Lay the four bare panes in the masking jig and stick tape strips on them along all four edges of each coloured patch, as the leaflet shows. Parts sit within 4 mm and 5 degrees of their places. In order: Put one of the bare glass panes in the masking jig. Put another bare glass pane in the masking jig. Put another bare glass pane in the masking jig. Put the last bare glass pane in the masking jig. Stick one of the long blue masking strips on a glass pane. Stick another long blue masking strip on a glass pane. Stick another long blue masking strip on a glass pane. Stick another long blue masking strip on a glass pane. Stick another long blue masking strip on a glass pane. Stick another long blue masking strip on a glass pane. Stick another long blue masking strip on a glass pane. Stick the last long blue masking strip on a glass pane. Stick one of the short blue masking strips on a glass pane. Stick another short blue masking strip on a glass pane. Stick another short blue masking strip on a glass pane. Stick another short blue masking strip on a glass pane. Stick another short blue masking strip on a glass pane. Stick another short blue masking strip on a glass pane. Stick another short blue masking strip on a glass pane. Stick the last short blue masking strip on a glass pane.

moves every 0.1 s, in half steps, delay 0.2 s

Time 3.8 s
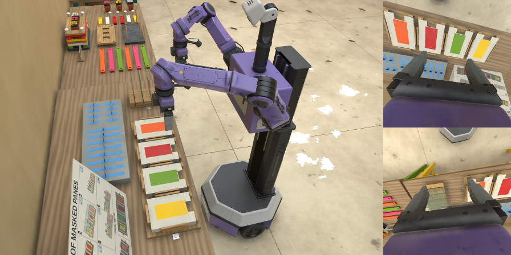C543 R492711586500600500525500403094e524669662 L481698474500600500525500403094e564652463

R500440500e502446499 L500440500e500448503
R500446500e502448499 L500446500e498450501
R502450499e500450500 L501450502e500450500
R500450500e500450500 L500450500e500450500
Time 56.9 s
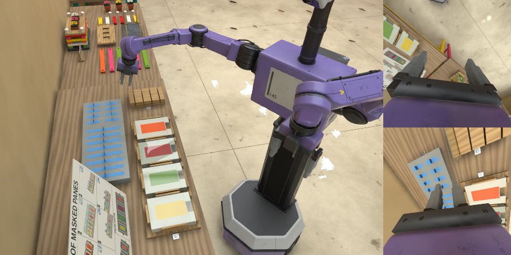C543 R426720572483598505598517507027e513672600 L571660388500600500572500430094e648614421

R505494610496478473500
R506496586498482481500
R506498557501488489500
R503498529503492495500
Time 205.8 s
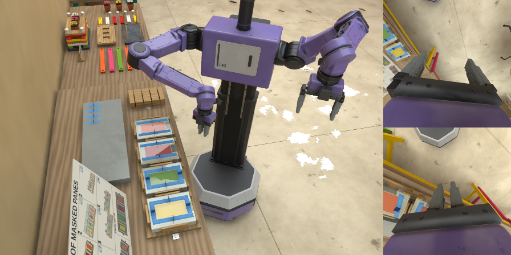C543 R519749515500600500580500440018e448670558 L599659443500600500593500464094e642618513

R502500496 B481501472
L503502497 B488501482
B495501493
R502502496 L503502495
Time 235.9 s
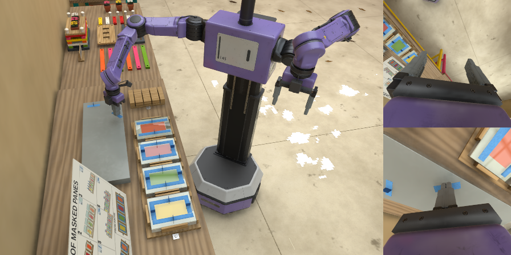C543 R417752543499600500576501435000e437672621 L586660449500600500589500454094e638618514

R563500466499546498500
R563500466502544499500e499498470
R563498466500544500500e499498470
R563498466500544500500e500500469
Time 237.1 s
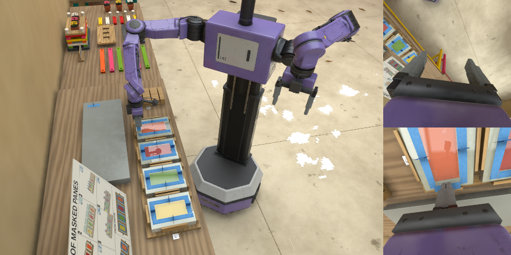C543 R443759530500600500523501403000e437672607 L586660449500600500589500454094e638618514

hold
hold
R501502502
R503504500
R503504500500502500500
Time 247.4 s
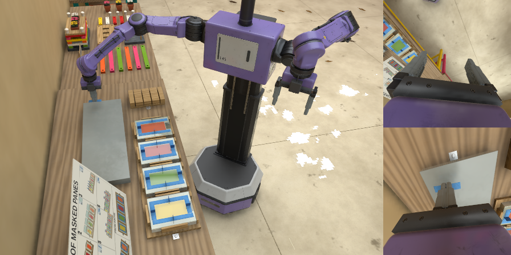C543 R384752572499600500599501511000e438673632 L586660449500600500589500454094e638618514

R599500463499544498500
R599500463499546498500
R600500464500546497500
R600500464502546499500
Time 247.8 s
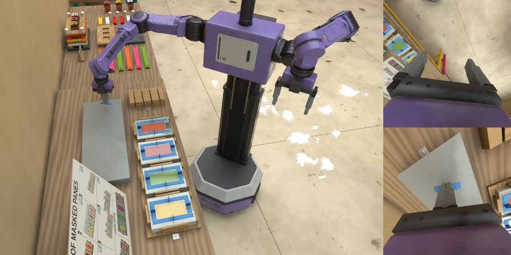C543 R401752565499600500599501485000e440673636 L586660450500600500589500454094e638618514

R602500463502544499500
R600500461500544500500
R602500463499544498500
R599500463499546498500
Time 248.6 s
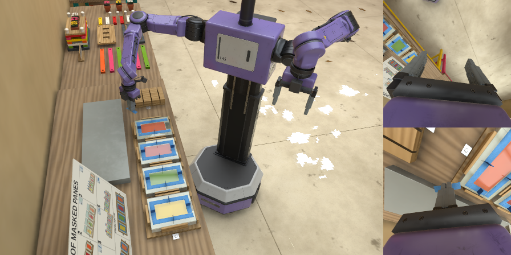C543 R434752553499600500578501438000e439672634 L586660449500600500589500454094e638618514

R599498463500544500500
R599498463500546500500
R599498463500546500500
R597500464499546498500
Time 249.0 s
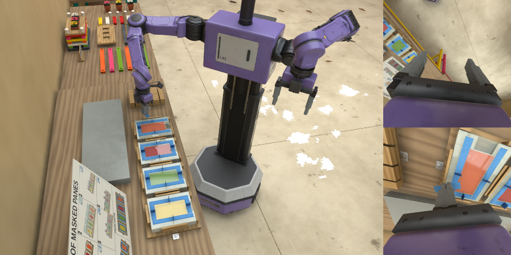C543 R454751546500600500556501417000e437672624 L586660450500600500589500454094e638618514

R593500465499542498500e501500432
R584504470499538498500e502502436
R566520477500528500500e504512445
R544536484500520500500e504512455
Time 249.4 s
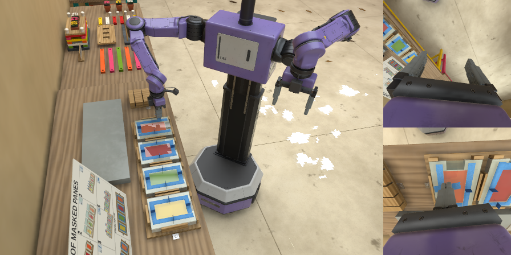C543 R469752540500600500535500406000e437672615 L586660449500600500589500454094e638618514

R524546491e503514472
R510544497499506498500e503516485
R503530500
hold
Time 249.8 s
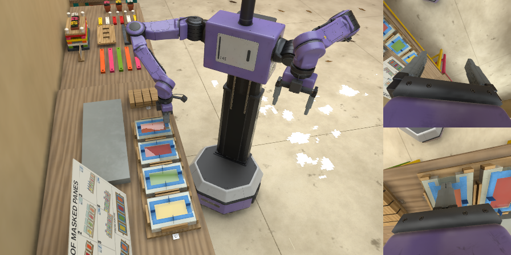C543 R476759537500600501523501403000e438674606 L586660449500600500589500454094e638618514

hold
R500500500
hold
hold
R501502502
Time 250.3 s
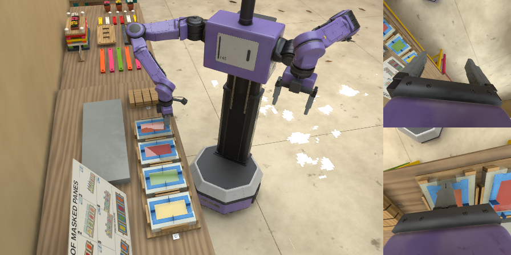C543 R476760537500600500523500403000e438675606 L586660449500600500589500454094e638618514

R504504502
R504504502500498500500
R503504500
hold
R500502500500500500513
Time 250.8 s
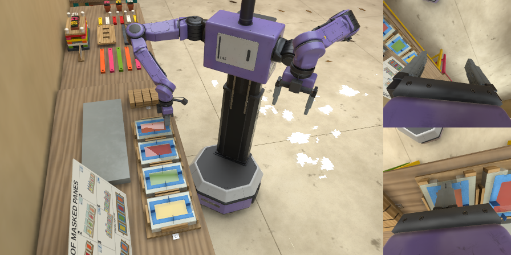C543 R477761538500600500523500403000e438675605 L586660449500600500589500454094e638618514

R500502500
R500504500
R500504500
R500504500
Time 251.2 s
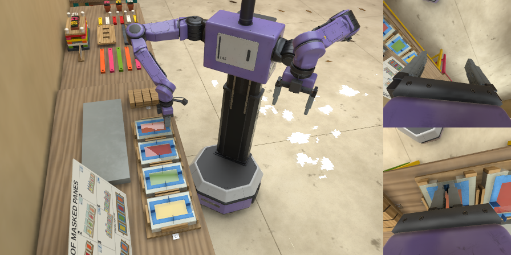C543 R477762538500600500523500403013e438676605 L586660449500600500589500454094e638618514

R498504501
hold
hold
R498502501
R500500500500500500487
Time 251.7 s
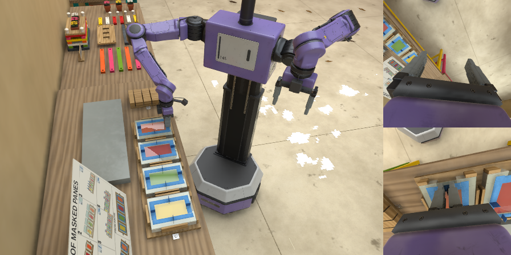C543 R477762538500600500523500403013e438676605 L586660449500600500589500454094e638617514

hold
R500500500
hold
hold
R500498500
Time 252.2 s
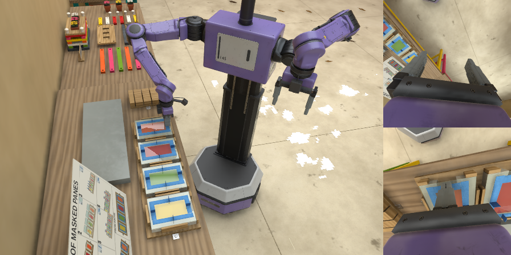C543 R477762538500600500523500403000e438676605 L586660449500600500589500454094e638618514

R500496500
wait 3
R500500500
R500502500
R500504500
R500502500501500502518
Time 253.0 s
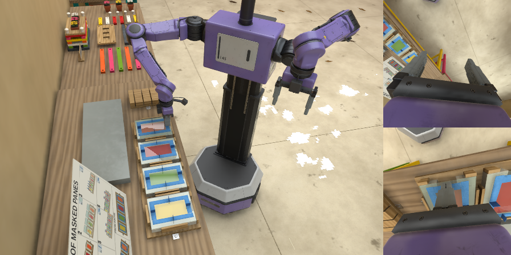C543 R477762538501600500523500403000e438676605 L586660449500600500589500454094e638618514

R500502500
R500502500500500500500
hold
R500498500
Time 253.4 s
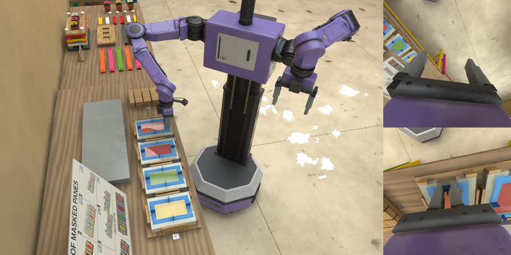C543 R477762538500600500523500403018e438675605 L586660449500600500589500454094e638617514

R500482500
R498458501500500500504
R499430506
R503412516500500500519e495474532
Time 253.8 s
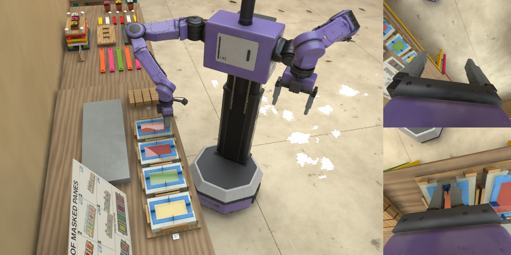C543 R477760538500600500523500403018e438675605 L586660449500600500589500454094e638618514

R506410536
R509418558500500500519
R509428573
R509434578502500499509
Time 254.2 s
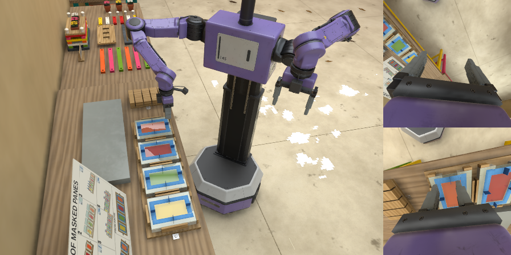C543 R477746541500600500523500403056e437671611 L586660449500600500589500454094e638618514

R508448566503500500500
R505462550
R503480529
hold
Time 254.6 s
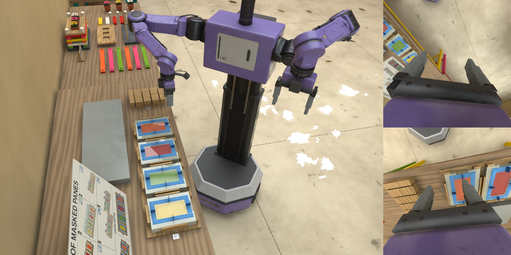C543 R479734554500600499523499403070e437668625 L586660450500600500589500454094e638618514

hold
R500500500
hold
hold
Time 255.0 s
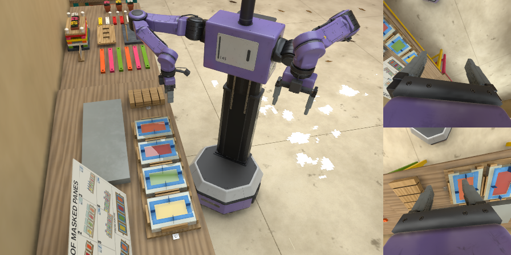C543 R479733556500600500523500403070e438668629 L586660449500600500589500454094e638618514

hold
hold
hold
hold
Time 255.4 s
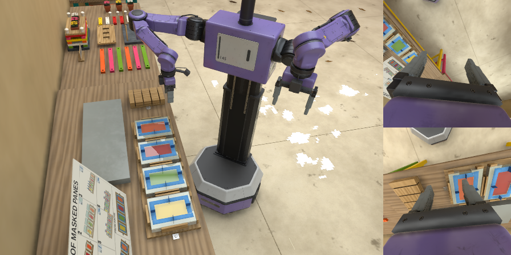C543 R479733556500600500523500403070e438668629 L586660449500600500589500454094e638618514

hold
hold
hold
hold
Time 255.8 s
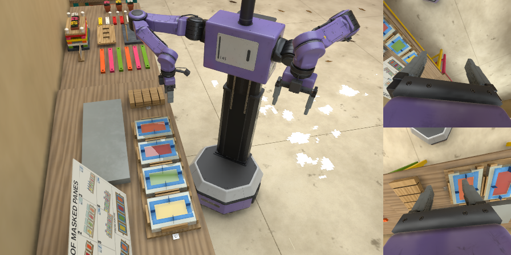C543 R479733556500600500523500403070e438668629 L586660449500600500589500454094e638618514

done
